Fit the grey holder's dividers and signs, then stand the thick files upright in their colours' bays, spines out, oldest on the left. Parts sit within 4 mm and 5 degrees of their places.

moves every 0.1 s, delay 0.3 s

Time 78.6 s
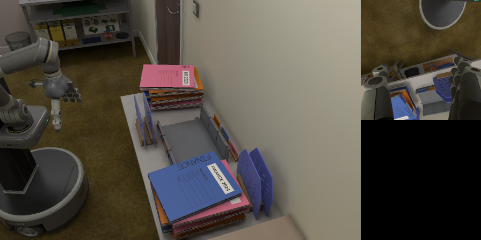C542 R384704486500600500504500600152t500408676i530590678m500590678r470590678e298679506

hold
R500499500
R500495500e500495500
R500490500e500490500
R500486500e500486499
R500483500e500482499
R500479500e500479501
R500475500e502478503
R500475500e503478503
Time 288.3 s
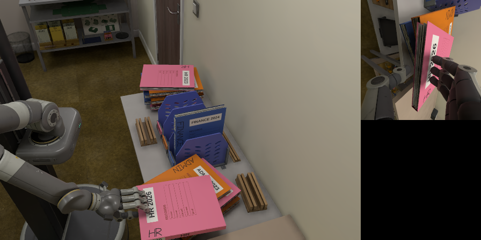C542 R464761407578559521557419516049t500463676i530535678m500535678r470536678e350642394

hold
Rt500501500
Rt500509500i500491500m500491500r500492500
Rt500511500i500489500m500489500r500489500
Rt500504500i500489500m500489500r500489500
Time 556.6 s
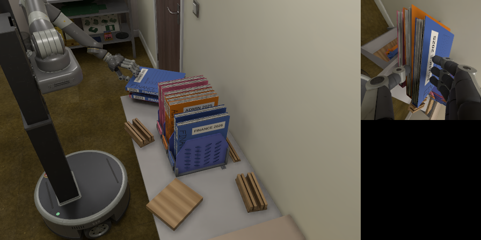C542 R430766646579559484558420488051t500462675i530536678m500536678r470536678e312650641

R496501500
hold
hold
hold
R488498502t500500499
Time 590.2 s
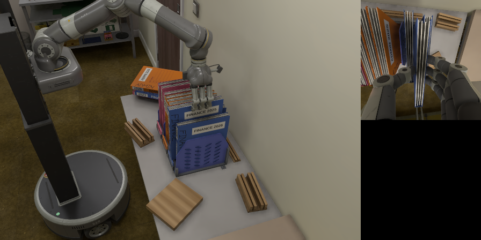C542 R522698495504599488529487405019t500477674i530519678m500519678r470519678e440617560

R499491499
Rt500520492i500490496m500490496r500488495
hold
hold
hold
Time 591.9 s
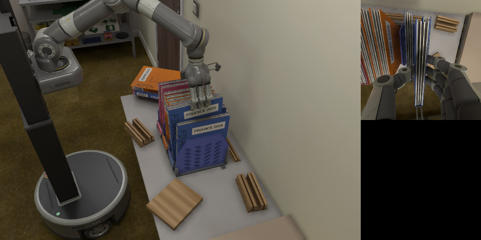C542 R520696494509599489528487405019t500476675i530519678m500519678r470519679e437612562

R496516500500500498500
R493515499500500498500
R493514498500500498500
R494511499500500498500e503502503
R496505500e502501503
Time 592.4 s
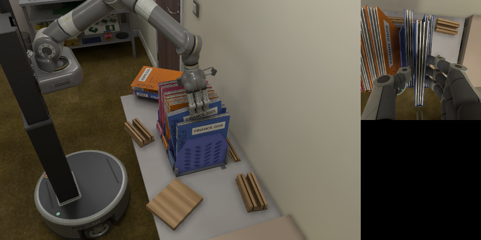C542 R520703494515598491527487405019t500476675i530519678m500519678r470519678e436611563

R498499500
R498497499
hold
hold
R498497501500500499500
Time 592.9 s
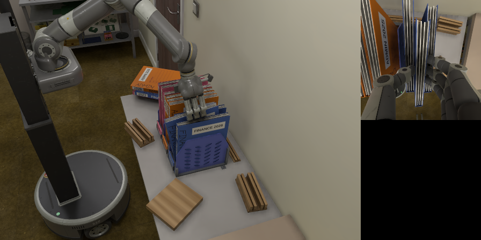C542 R518710494517598491527487405019t500476675i530519678m500519678r470519678e437612564

hold
R498498501
R499499501
R499499500
R500502499501500500500t500515494i500493497m500492497r500490496
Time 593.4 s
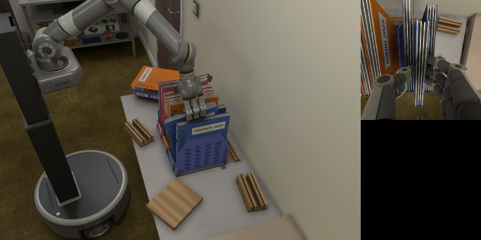C542 R517710494518598492527487405019t500476675i530519678m500519678r470519678e436611564

Rt500505498i500497499m500497499r500497499
Rt500499500i500501500m500501500r500501500
Rt500498500i500502500m500502500r500502500
Rt500497500i500503500m500503500r500504500
Rt500497500i500503500m500503500
Rt500496501r500503500
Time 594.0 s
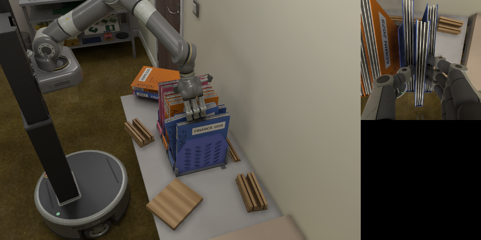C542 R517710493517598493527488404021t500476675i530520679m500520679r470520678e437612563

Rt500496501
Rt500496501
R499500501t500496501
R499498501t500496501
hold
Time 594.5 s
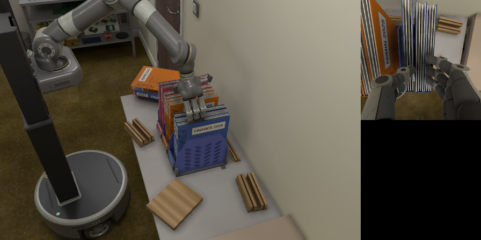C542 R517710493518598493527488404027t500474674i530524679m500524679r470524678e437612563

R500499501t500500501i500503499m500503499r500502500
Rt500502500
Rm500502500
Ri500501500
Rt500501500
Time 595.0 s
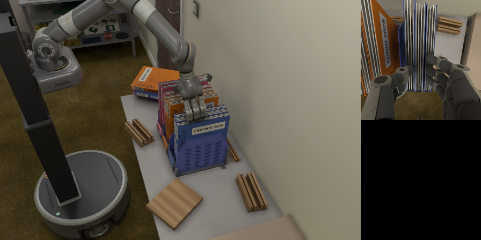C542 R517709494517598493527488404031t500470675i530524679m500524678r470525678e436611563

hold
R501501500
hold
hold
hold
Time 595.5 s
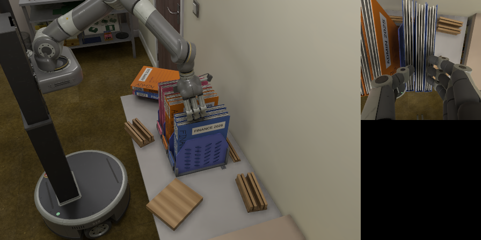C542 R517709494517598493527488404031t500472675i530526678m500527678r470526678e436611563

hold
R497489507499498500500t500498501i500502500m500501500r500502500
R493479516498497501500t500497501m500502500
R488479531497496501500t500497500i500502500
R484485544496495502500m500502500r500501500
R482491549496494503500i500501500
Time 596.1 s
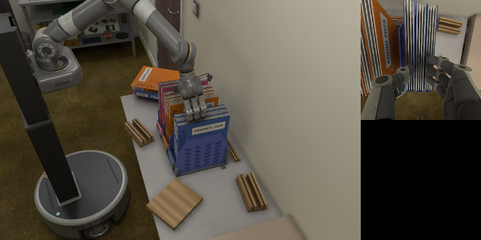C542 R517708495518598492528488405032t500472676i530527678m500527678r470527678e435610564

R481495550496495503500t500498500i500502500m500502500r500502500
R481499550496495503500e476490537
R480502550496495502500e475492536
R480504550496495502500e473493534
R479506549496495502500t500499500e473495532
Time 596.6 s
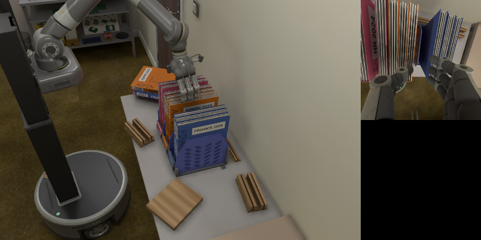C542 R508700517516598487537482409037t500469676i530529678m500529679r470529679e423599581

R480507548496495501500e473497532
R480509549496494501500t500498500i500501500m500501500r500501500
R479511549495494501500t500499500
R478512547495495500500t500499500i500501500m500501500r500502500
R478514547495495500500i500501500
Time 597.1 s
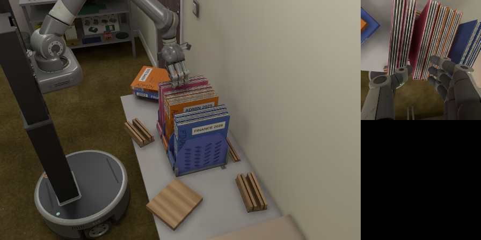C542 R497702545516597481546476415040t500467676i530530678m500530679r470530679e407595601

R478515547495495499500t500499500i500501500m500501500
R478515546495495499500
R477516545495494499500t500498500i500502500m500502499r500501499
R476518545495494498500
R475519544494494497500e461521530
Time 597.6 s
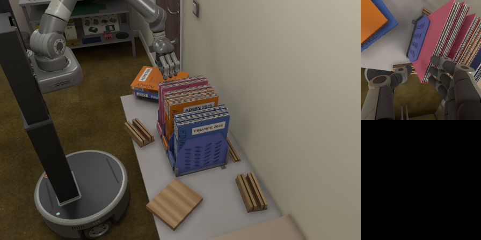C542 R485710571519595474555467423042t500466676i530532678m500531679r470532679e389597617

R475520544494494497500m500501500r500501500e460524529
R475521543495494496500t500499500i500501500m500501500r500502500e460524525
R475521542495493496500e458526522
R474522541495493496500t500499500i500501500m500501500
R473523540495493495500t500499500
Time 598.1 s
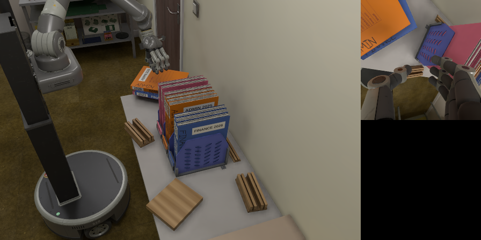C542 R471719596527590466561457434045t500465676i530533678m500533678r470533678e369607633

R473524540495492494500t500499500i500501500m500501500
R473525539496492494500t500499500
R472525538496492495500
R473526538496492494500
R472527538497491494500
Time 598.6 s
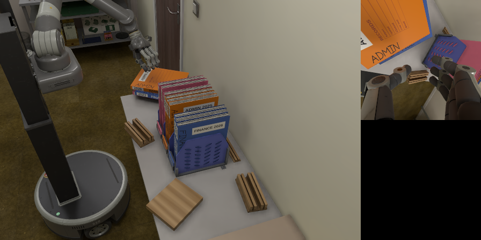C542 R457732619541583462564444447047t500464676i530534678m500534678r470535678e344624643

R472527537497490494500
R473527536497490493500
R474529535498490492500
R475531535498489492500
R479533533498487492500
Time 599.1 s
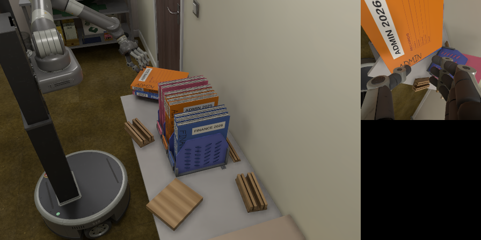C542 R441746640556574464565433463048t500463676i530535678m500535678r470535678e320645644

R485535529498487491500
R496531518498490493500
R505523507499493495500
R507512501500495498500
R503504500
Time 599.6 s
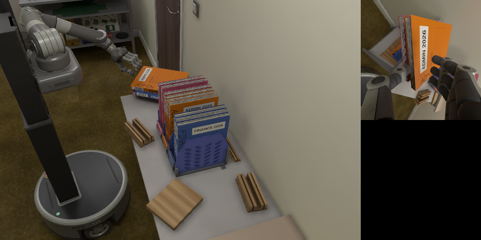C542 R429764659574562475559422480048t500463676i530535678m500535678r470535678e302673636

R500500500501500500500
hold
hold
hold
hold
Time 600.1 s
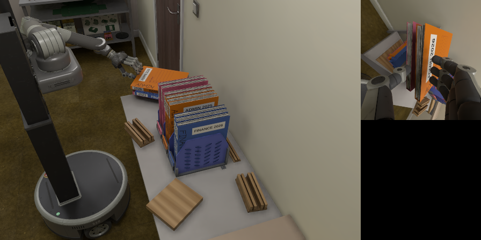C542 R431771661579558479556419485048t500463676i530535678m500535678r470535678e301682634

R510504497
R518508494499499501500
R520507494
R516503495
R509500497
hold
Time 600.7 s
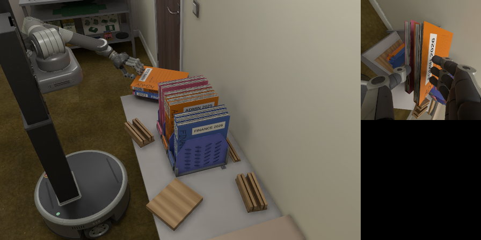C542 R435772660578559479557419485048t500463676i530535678m500535678r470535678e304683636

R502500499
hold
Ri500491500m500492500r500492500
Ri500487500m500489500r500489500
Ri500487500m500489500r500489500
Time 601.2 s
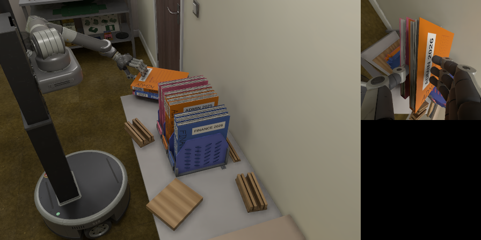C542 R439773659578559480557419486050t500462676i530535678m500535678r470535678e307682638

Ri500498500
Rt500505499i500501499m500502500r500502500
Rt500506499i500501499
hold
hold
R503485499501501501500
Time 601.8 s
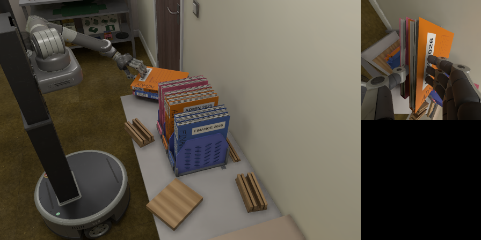C542 R439773659578559480557419486039t500462676i530525678m500524678r470524678e307682638

R505470498501501504500
R508457498501500506500t500507499i500498500m500498500r500498500
R511449497502500507500t500508498i500498499m500498499r500498499
R514446495502500507500t500509498i500498499m500498499r500498499
R518447494502500508500t500509498i500498499m500498499r500498499
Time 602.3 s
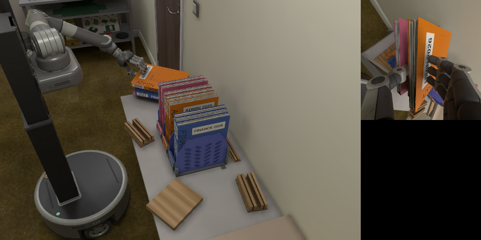C542 R440765659575563480561422484041t500462676i530525678m500527678r470527678e309674640

R522449494502500508500t500509498i500498500m500498500r500498500
R525450494502500508500t500509498i500498500m500498500r500498500
R528453492502501507500t500510498i500497500m500497500r500497500
R531455492502501507500t500510498i500497500m500497500r500497500
R531460492502500507500t500511497i500496499m500496499r500496499e538460488
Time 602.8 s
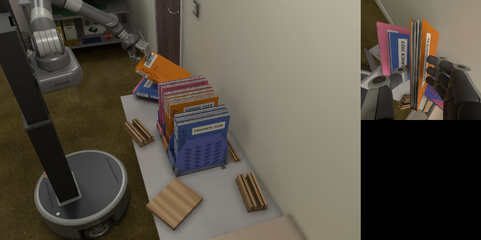C542 R450737656565574483571432482034t500467675i530522677m500524677r470524677e322637643

R520476494t500511497i500496499m500496499r500496499e522478492
R505492498501500501500t500511497i500495499m500495499r500495499e507494497
Rt500510497i500494499
Rt500511497i500493499m500496500r500496500
Rt500512496m500496499
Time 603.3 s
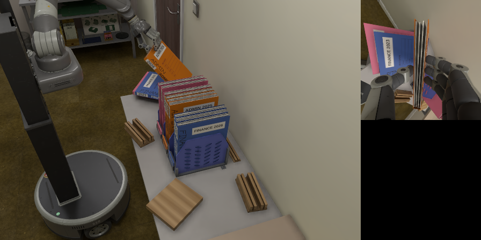C542 R463719652557581485578441480023t500473674i530519677m500519676r470519676e341614638

R500500499m500496499r500496499
Rt500513496i500493498m500496499r500496499
hold
hold
Ri500494498
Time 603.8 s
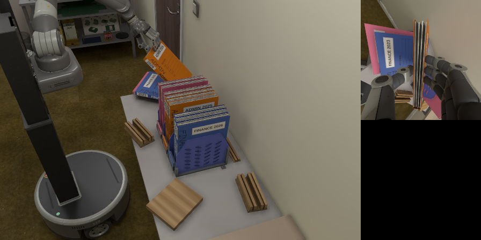C542 R463719653558580485578441480021t500473675i530517677m500518677r470518677e341615638

R501499500
R509492498500500502500
R519483495501500504500
R531475491502500506500
R540470489502500507500
R545471488502500509500
R546471488503500511500
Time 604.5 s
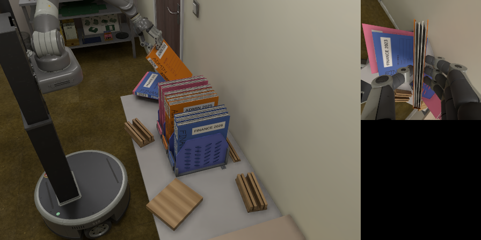C542 R468715651554583486580444479021t500473675i530517677m500518677r470517677e346612637

R539468487504501511500t500511497i500492497m500494498r500494498
R529463486505502511500
R514455480506505510500t500511497i500491497m500493498r500492497
R504452472506508508500
R500455464506510507500
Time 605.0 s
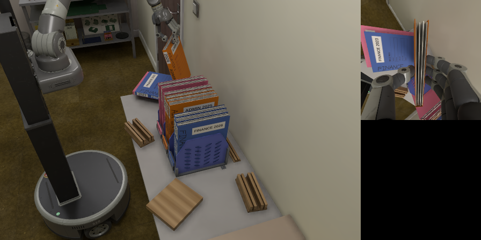C542 R491700645536593490589462475021t500475675i530518678m500519678r470519678e374602627

R500460459505511506500
R499462458504510506500
R497463459503510506500t500514496e504487481
R496463460503510505500
R495464460503510504500
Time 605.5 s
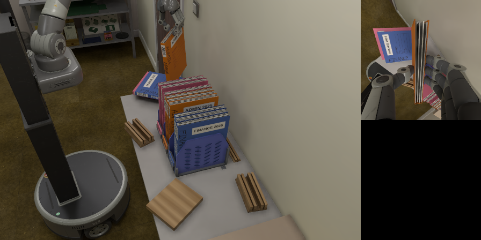C542 R493678627520598496588480457021t500473676i530517678m500517678r470518677e384591613

R494463459502509504500
R494463458502509504500
R493463460502510503500
R492464460501510503500t500515495i500491497m500493498r500493498
R490465460501509503500
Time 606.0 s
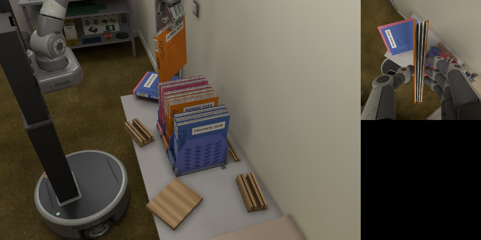C542 R491659604511599498580490441021t500473676i530516678m500517678r470518677e385583601

R491466458501509502500
R491467457501509502500
R491469455501510501500
R492473454500510500500e500496487
R492476454500510500500e501497489
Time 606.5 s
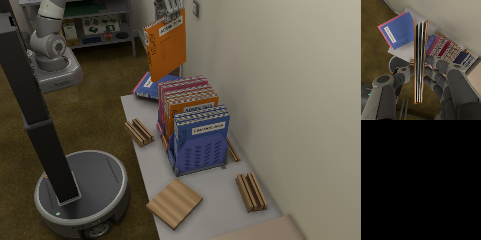C542 R487641581507600499569495428020t500473676i530516678m500517678r470517678e384578589

R494480453499510500500
R495484449499509499500
R496488448499509498500
R497492448498509498500
R498496449498509497500
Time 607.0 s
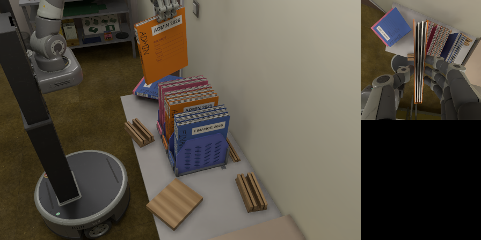C542 R484629555507600498554494416020t500473676i530516678m500517678r470517678e384575581

R498499449499508497500
R498500449499507497500
R498501451499507497500
R499502458499506498500
R499502464499505498500
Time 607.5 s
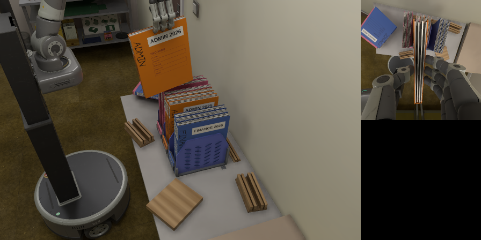C542 R483628526510599494539491408020t500473676i530516678m500517678r470517678e388574574

R499501473499504498500
R499499483500503499500e509504498
R499498492
R500497498
R499496500500500499500
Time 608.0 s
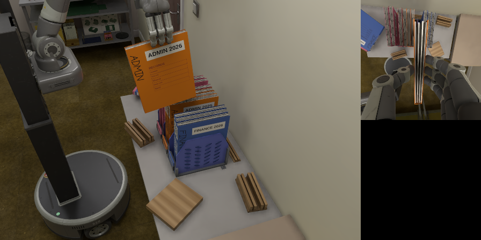C542 R483630505512599492529489405020t500473676i530516678m500517678r470517677e395576569

hold
R498496500500500499500
R499496500
hold
hold
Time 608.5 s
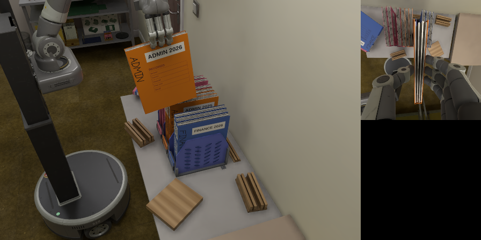C542 R483631504513599492528489405020t500473676i530516678m500517678r470517678e397577569

hold
R498496501
hold
hold
hold
